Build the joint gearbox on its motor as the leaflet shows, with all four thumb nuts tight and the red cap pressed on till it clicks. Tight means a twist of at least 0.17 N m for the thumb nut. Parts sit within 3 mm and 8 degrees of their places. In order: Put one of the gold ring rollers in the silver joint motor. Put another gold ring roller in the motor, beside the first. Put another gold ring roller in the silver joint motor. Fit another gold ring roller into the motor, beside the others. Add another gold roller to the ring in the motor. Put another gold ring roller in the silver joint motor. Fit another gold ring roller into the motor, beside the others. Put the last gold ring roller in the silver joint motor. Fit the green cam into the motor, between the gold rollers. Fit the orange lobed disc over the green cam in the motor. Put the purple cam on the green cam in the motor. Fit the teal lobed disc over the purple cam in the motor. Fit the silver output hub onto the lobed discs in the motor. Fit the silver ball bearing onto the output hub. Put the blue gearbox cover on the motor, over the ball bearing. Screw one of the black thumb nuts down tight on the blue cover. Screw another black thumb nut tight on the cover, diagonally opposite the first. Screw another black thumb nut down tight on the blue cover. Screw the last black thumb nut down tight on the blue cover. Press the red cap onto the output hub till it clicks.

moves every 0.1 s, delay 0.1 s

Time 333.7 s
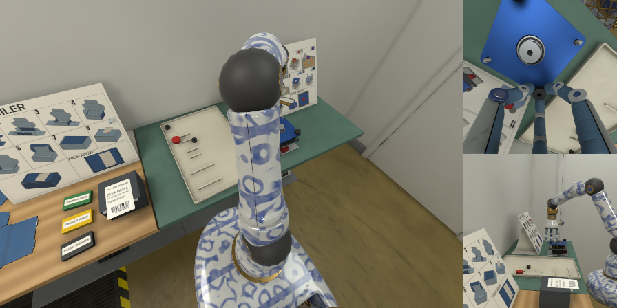C553 R538630386500600500405500469019t500482646i515508646m485509647e511543313

R500500500500557500500
R500499500500557500500e484506504
R501499499500557500500
R500500499500557500500
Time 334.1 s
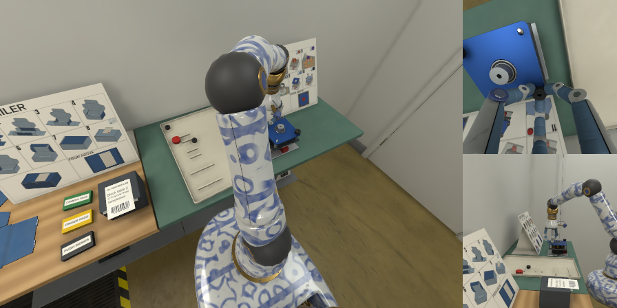C553 R538630386500600501415500553018t500483646i514508646m485509647e504546315

R500500499500557500500e482510507
R500500499500558500500
R500500500500556500500e481513508
R501500499500557500500
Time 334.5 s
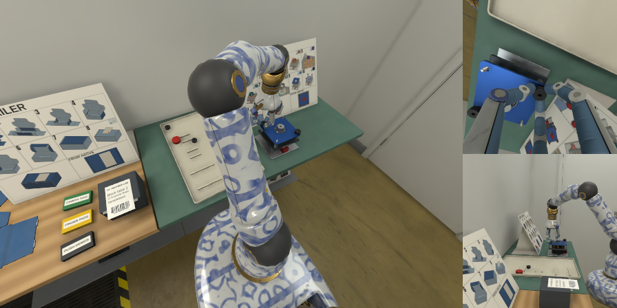C553 R538630386500600501485499599018t500483646i514509646m485509647e496550318

R501500499499557500500e481516510
R501500499500558500500
R500500499500558500500e482518510
R500500499500557500500m510491494
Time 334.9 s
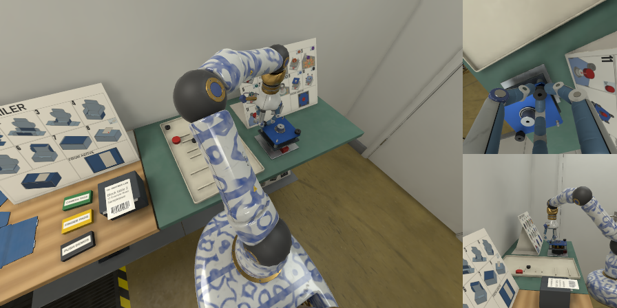C553 R538630386500600501566499575018t500483646i515509647m485509647e488557322

R500500499500558500500e484520511
R500500499500557500500
R500500499500557500500e488520511
R500500499500557500500
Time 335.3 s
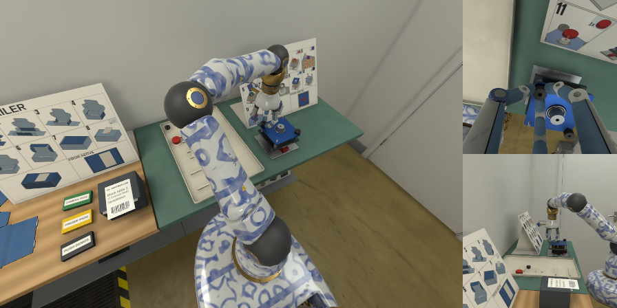C553 R538630386500600501600500498018t500483646i515508647m485509647e482566327

R500500499500557500500e490521511
R500500499500558500500
R500500499500557500500i487495494e493521511
R500500499500557501500
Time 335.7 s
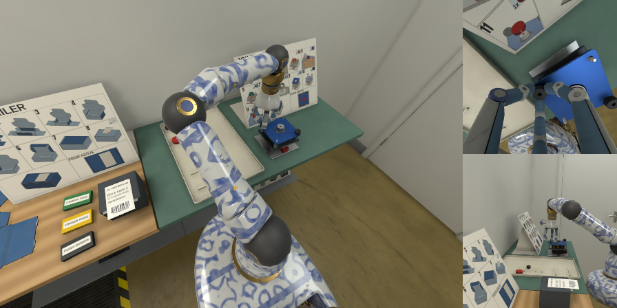C553 R538630386501600501563500422018t500482646i515508647m485508646e477575331

R500500500500557500500e496520510
R500500500500557500500
R500500500500558500500e497519509
R500500500500555500500
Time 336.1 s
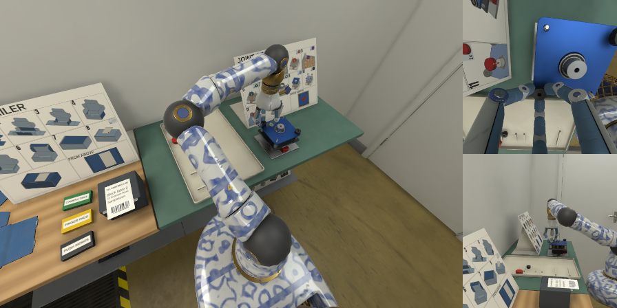C553 R538630386500600501482501402018t500482646i514508646m485508646e476583335

R500500500500543500500
R500500500500528501500e500509505
R500500500500515500500
hold
